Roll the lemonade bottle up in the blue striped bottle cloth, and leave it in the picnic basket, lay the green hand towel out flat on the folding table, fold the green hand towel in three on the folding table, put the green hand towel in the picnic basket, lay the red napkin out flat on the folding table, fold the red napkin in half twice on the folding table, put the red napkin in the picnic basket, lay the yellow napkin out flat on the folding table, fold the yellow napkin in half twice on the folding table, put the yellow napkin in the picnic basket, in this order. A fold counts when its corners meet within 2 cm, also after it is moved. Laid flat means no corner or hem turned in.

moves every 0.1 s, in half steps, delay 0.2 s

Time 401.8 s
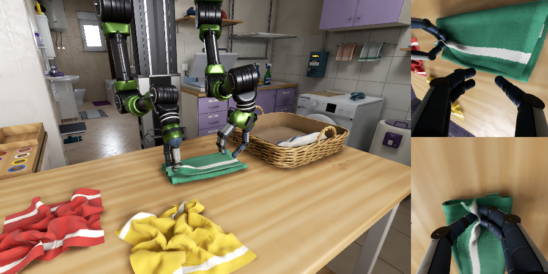C521 R477593409499600503455497589000t500487645i512505647m488505647e417555490 L521580413456588482581548533034t500537646i512485647m488486647e516539501

R500510502500496500500
hold
hold
hold
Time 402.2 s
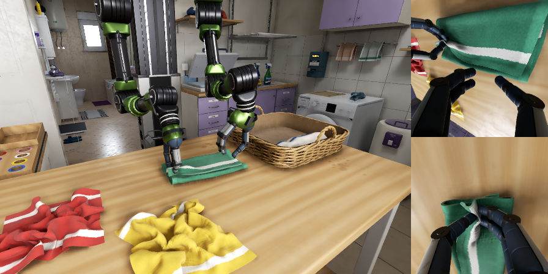C521 R477594409499600502454498589000t500488645i512505647m488505647e416555490 L521580413456588482581548533034t500537646i512485647m488486647e516539501

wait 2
Rt500497498
Rt500483500
Rt500483500
Rt500489500
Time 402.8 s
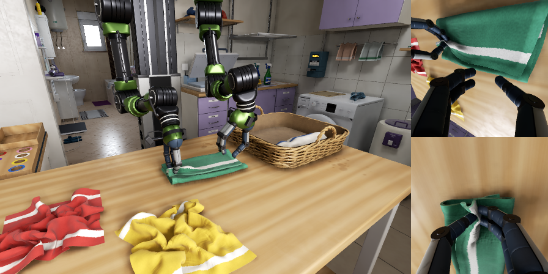C521 R477595409499600502453498588001t500486645i512504647m488504647e416555490 L521580413456588482581548533034t500537646i512485647m488486647e516539501

hold
hold
hold
hold
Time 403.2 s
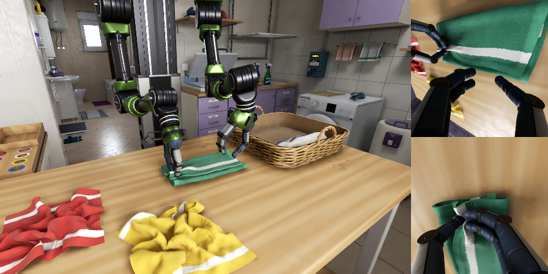C521 R477595409499600502453498588000t500468646i512484635m488482635e416555490 L521580413456588482581548533034t500537646i512485647m488486647e516539501

hold
Ri500517510m500516509
Ri500516509m500515508
Ri500516508m500515507
Ri500515505m500514505
Ri500515504m500515505
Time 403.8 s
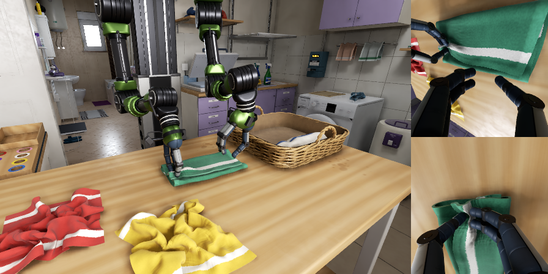C521 R477595409499600502453498588009t500468646i512495642m488492641e416555490 L521580413456588482581548533034t500537646i512485647m488486647e516539501

Rm500515505
hold
hold
hold
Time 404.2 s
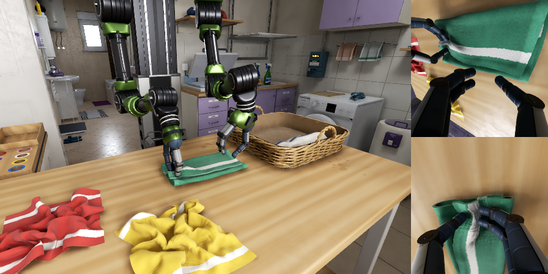C521 R477595409499600502453498588021t500468645i512508645m488505645e416555490 L521580413456588482581548533034t500537646i512485647m488486647e516539501

hold
R498494502
R498488502
R498482502
R500480502
R500478502
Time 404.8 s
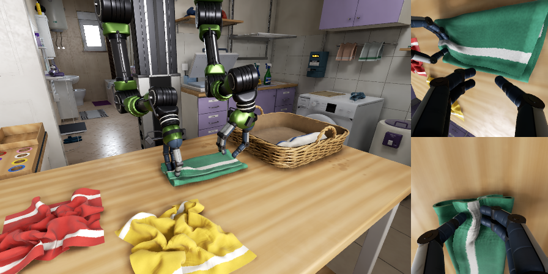C521 R477594409499600502453498588024t500468646i512510646m488509646e416555490 L521580413456588482581548533034t500537646i512485647m488486647e516539501

R500478502
hold
R500490502
hold
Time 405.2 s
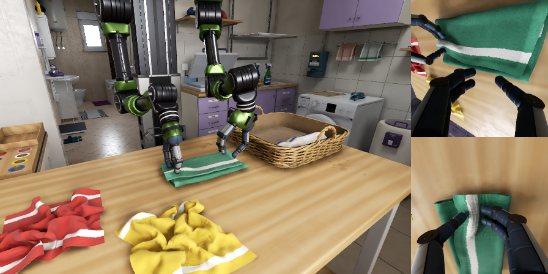C521 R477591409499600502453498588026t500468646i512511646m488511647e416555490 L521580413456588482581548533034t500537646i512485647m488486647e516539501

hold
hold
R500498502
R500496502
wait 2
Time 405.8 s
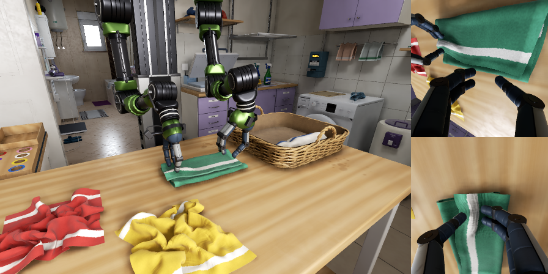C521 R477590409499600502453498588026t500468646i512511646m488511647e417555489 L521580413456588482581548533034t500537646i512485647m488486647e516539501

hold
Rt500490500
Rt500487500
hold
hold
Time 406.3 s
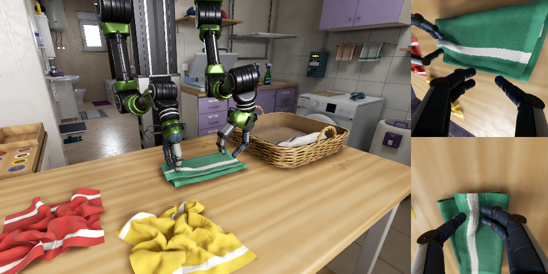C521 R477590409499600502453498588027t500466646i512511646m488511647e417555489 L521580413456588482581548533034t500537646i512485647m488486647e516539501

hold
hold
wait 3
R492500513
R484502525498500498500
